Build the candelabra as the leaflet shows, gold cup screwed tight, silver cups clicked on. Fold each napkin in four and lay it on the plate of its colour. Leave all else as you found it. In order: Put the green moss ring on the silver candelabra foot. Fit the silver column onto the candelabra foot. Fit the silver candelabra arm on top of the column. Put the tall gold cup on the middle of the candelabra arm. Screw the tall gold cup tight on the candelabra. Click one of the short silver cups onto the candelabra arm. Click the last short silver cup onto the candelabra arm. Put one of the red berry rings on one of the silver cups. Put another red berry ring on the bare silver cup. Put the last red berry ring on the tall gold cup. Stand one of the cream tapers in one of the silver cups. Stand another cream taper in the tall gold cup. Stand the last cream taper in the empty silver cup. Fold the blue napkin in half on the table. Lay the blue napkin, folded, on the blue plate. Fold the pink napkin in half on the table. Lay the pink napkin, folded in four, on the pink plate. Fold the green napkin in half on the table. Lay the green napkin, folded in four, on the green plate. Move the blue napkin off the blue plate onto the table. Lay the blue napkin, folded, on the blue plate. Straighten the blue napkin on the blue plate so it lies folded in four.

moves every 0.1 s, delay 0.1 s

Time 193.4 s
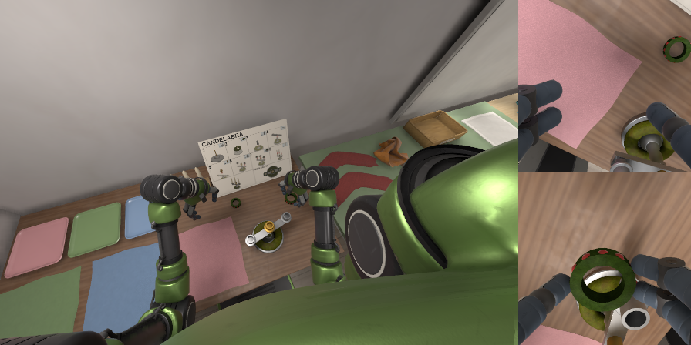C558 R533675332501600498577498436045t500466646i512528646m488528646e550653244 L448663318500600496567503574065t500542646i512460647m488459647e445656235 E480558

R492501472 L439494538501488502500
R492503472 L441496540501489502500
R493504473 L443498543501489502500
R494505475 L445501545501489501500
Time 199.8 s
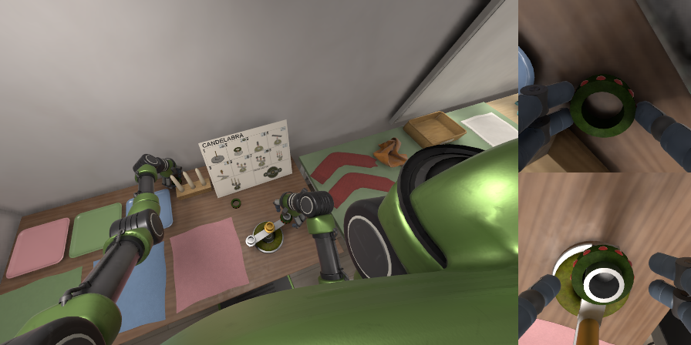C558 R529684317501600497577498436068t500457646i512542646m488542646e557646223 L390717373499600497535504594045t500531645i512469646m488469647e419632285 E480558

R500467499e500474502 L501466499e501474498
R500467499e500473502 L501467499e501473499
R500470499e500473501 L501469499e500472500
R501472499e500473501 L501471499e500471501
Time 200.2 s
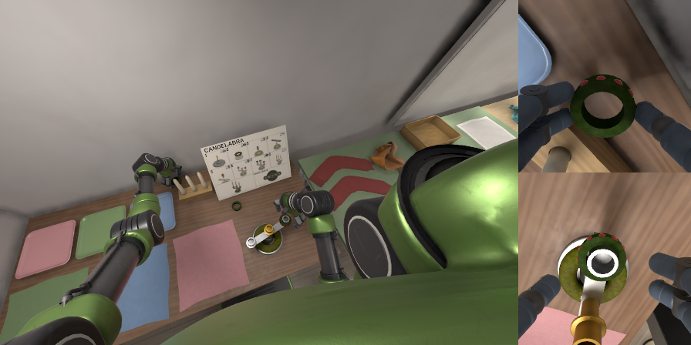C558 R529683317501600497577498436068t500457646i512542646m488542646e557646224 L390715373499600497535504594045t500531645i512469646m488469647e419633284 E480558

R501472500e499473501 L500472499e500471501
R501472500e499473501 L500472499e499471501
R500471499e500473501 L500470499e500471501
R500472499e500472500 L501471499e500471501
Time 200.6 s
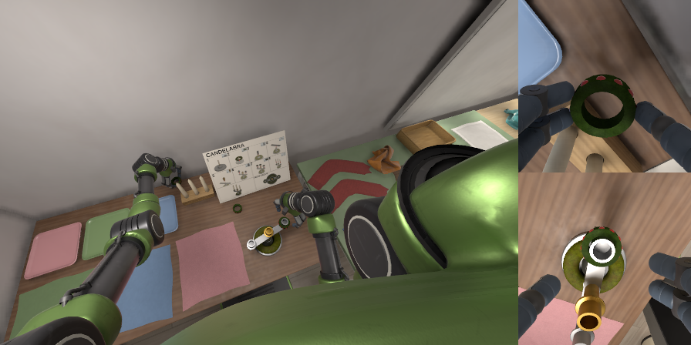C558 R529683317501600497577498436068t500457646i512542646m488542646e557646224 L390715373499600497535504594045t500531645i512469646m488469647e419633284 E480558

R500471499e500472500 L501470499e500471501
R501472499e500472500 L501471499e500471501
R501472499e500472500 L501472499e499471502
R500475499e500472500 L500474499e499469503
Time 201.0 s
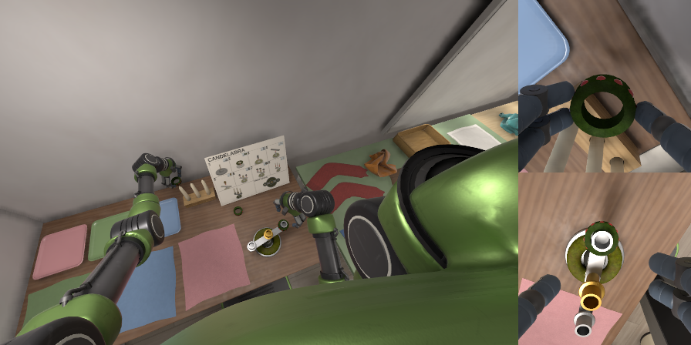C558 R529683317501600497577498436068t500457646i512542646m488542646e557646224 L390715373499600497535504594045t500531645i512469646m488469647e419633284 E480558

R500480499e500473499 L500479499e498469505
R500487499e500481499 L500486499e498477504
hold
hold
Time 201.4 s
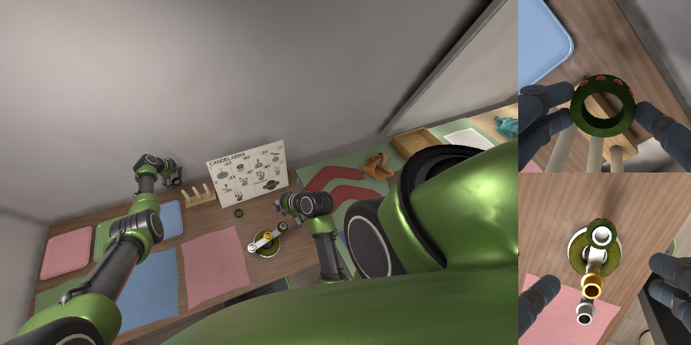C558 R529685317501600497577498436068t500457646i512542646m488542646e557645223 L390717373499600497535504594045t500531645i512469646m488469647e419631285 E480558

hold
Ri500501500m500501500 L498494496500501500500
L495490492500502500500
L489480484500504500500
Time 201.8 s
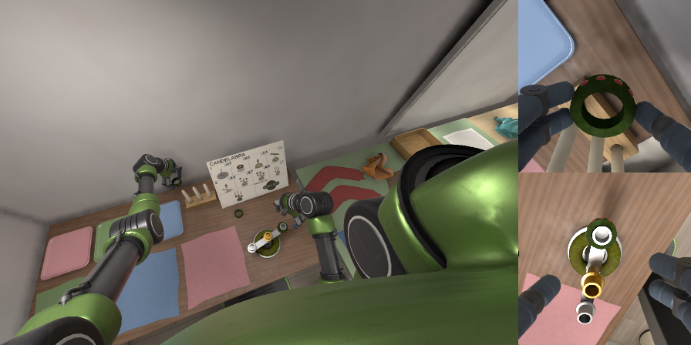C558 R529685317501600497577498436069t500457646i512542646m488542646e557645223 L390717373499600497536504593045t500531645i512469646m488469647e419631284 E480558

R500500499501499500500 L486471476500506500500
R499501500501498500500 L488464465500507500500
R496503502500495500500 L497462456500509500500
R491506506500491500500 L512469454500512500500
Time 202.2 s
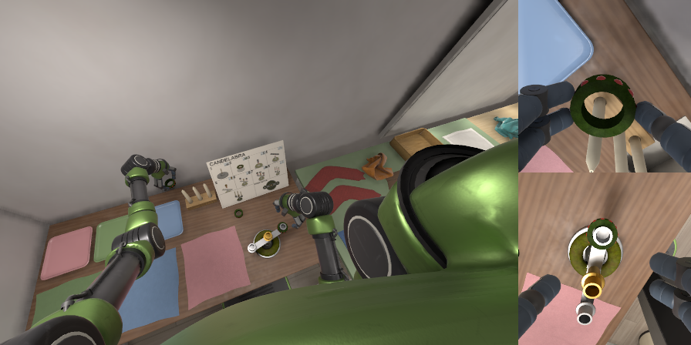C558 R528685317501600498578498437069t500457646i512542646m488542646e557645223 L386708365498600497542503591045t500531645i512469646m488469647e420637277 E480558

R486509511500487500500 L527479455500515500500
R481513515500483500500 L540489457499517500500
R478515518500480500500 L549495457499517500500
R476516519500478500500 L554497457499516500500
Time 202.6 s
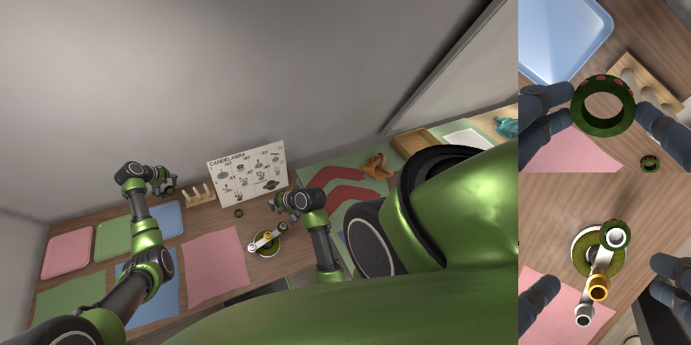C558 R524688320502600498585497447069t500457646i512542646m488543646e558648230 L392701353498600498554503584045t500531645i512469646m488469647e426646263 E480558

R475516518501477500500 L556498456499515499500
R474516518501477501500 L556498456499515499500
R474517518500477501500 L556499456499515499500
R474517519500477501500 L556499456499516499500
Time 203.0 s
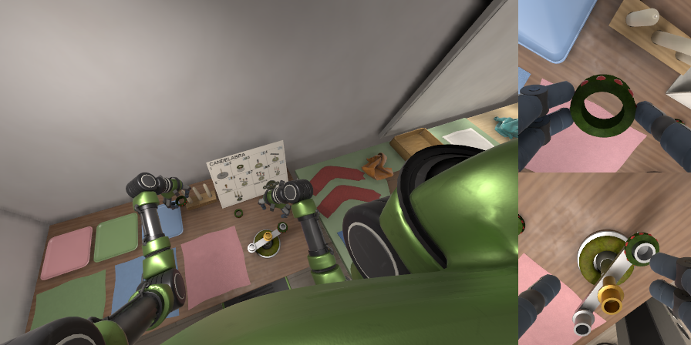C558 R515694327502600499596497474069t500457646i512542646m488543646e558652240 L412700337497600498569504572045t500531645i512469646m488469647e436653249 E480558

R474517519500477500500 L556499457500516500500
R475516518501477500500 L556500458500517500500
R476515517501477500500 L557501459500517500500
R478515515500477500500 L558502460499517499500
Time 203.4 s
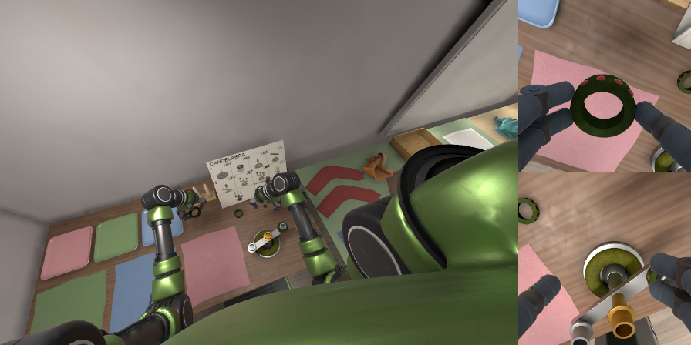C558 R506700333503600500600497500069t500457646i512542646m488543646e555655252 L431700324496600499581504558045t500531645i512469646m488469647e443656234 E480558

R479515514500477500500 L559503461499517499500
R479516512500477500500 L559505463499517499500
R479517512500478500500 L560506464500517499500
R476520512500481500500 L560507466500517499500
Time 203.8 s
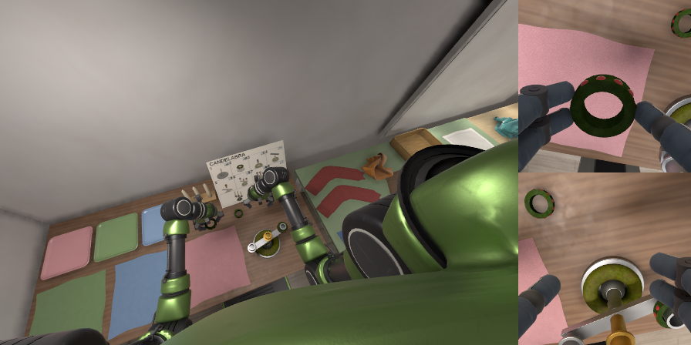C558 R499705338503600501597497526069t500457646i512542646m488543646e551656263 L450701312496600499591504541045t500531645i512469646m488469647e447656222 E480558

R473524512500485501500 L561508467500517499500
R470528511500489501500 L561509468500518499500
R469531510501492501500 L561510469500519499500
R469533508501493500500 L558509471500519499500
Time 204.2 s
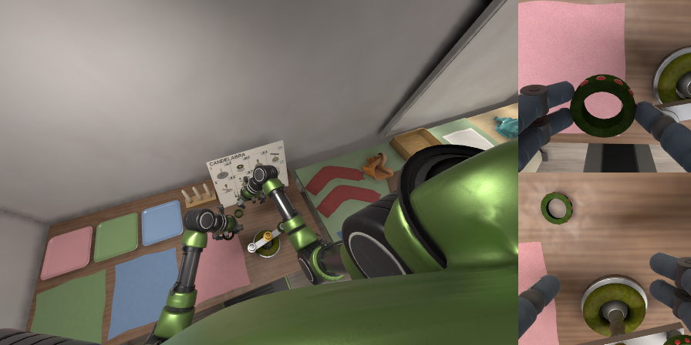C558 R490714342503600501591497542069t500457646i512542646m488543646e546656272 L470704302496600500597504522045t500531645i512469646m488469647e445655214 E480558

R469535505500494500500 L553510473500519499500
R469536503500494500500 L546515479499514499500
R470535502500494501500 L539521485499509499500t500490498m500510497
R473533502501494501500 L527522492
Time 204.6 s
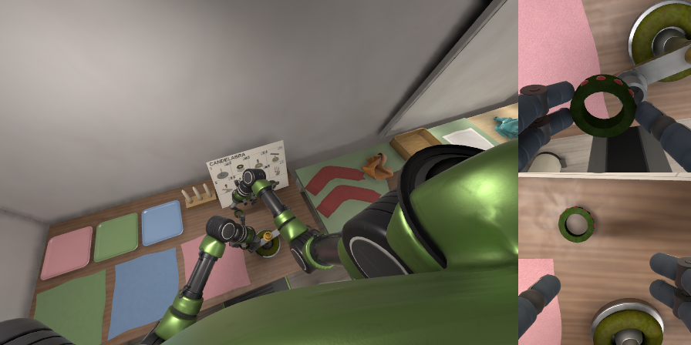C558 R480725344504600501588496548069t500457646i512542646m488543646e541655280 L487708295495600500600505503045t500531645i512469646m488469647e441655213 E480558

R476529501501494501500 L517520496
R482522501 L508513499
R487515500500497501500
R493508500
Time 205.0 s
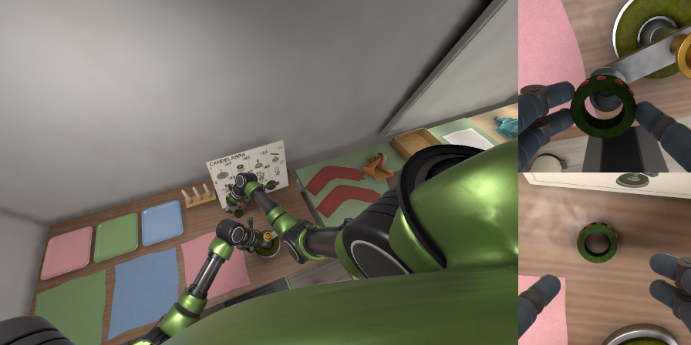C558 R472735344503600502585497553069t500457646i512542646m488543646e535653286 L493714293496600500600504501045t500531645i512469646m488470646e441655215 E480558

R497504499500499500500
hold
hold
hold
